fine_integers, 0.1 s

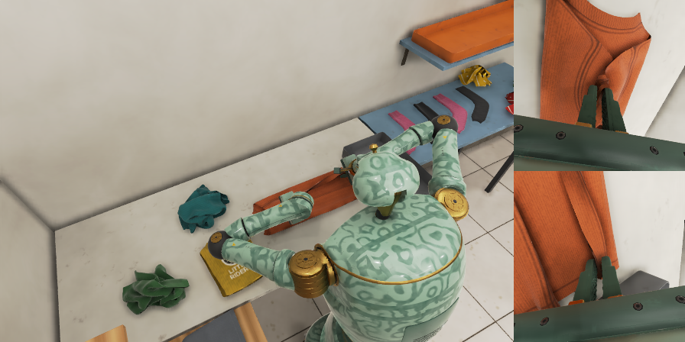R 526 -171 825, 56 0 -83, 83 0 56, 9. L 466 139 839, 55 0 -84, 84 0 55, 9. Base. Camera -184 482 1914, 62 -23 -75, -42 -91 -6
52619,-17093,82489,18887,18803,5747,921,46584,13920,83933,18888,18898,5641,931,0,0,0

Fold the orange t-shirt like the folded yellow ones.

52417,-17110,82646,19036,18960,5517,4087,46455,13972,84097,19113,19099,5414,4046,20,0,-3
